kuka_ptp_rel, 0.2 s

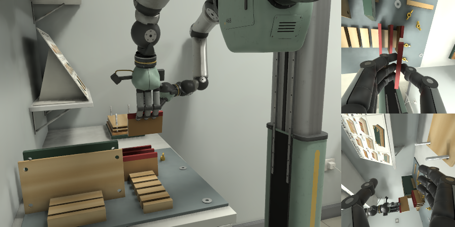R joints -42 79 -41 114 66 18 -124, 371 -369 1042, 94 34 -6, -7 0 -100, 84, tips 0 -52 145, 23 49 147, 0 49 146, -23 49 147. L joints 104 30 -119 113 -51 6 -97, 466 59 1057, 0 -26 -97, 2 -97 26, 3, tips 0 12 145, 23 -9 147, 0 -9 147, -23 -9 146. Torso joints 892. Base. Camera 640 908 1236, -28 -94 -21, -96 29 -3

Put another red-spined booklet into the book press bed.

R: PTP_REL {A1 5.84, A2 1.23, A3 0.72, A4 1.66, A5 -11.27, A6 5.57, A7 -2.75}
R: GRIP(105.4)
R: SET_thumb({thumb_x 0.0, thumb_y -6.6, thumb_z 0.1})
R: SET_index({index_x 0.0, index_y 7.1, index_z 0.1})
R: SET_middle({middle_x 0.0, middle_y 7.1, middle_z 0.1})
R: SET_ring({ring_x 0.0, ring_y 7.1, ring_z 0.1})
L: PTP_REL {A1 -2.48, A2 1.39, A3 1.97, A4 0.59, A5 4.35, A6 -0.89, A7 -0.61}
L: GRIP(0.0)
